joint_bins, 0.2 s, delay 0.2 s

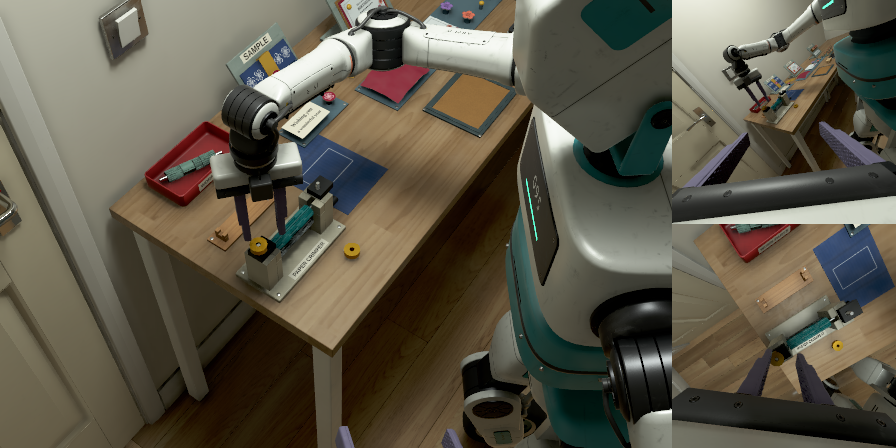R joints 78 28 -71 86 -102 102 130, 516 -144 960, 0 0 -100, -97 -25 0, 44. L joints -18 44 40 123 121 -91 106, 317 252 1059, 23 -90 -37, -95 -12 -30, 128. Torso joints 389. Base. Camera 384 616 1956, 1 -61 -79, -100 -2 0

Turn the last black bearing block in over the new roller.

123 157 132 155 134 127 90 97 128 128 128 128 128 128 128 255 128 128 128 128
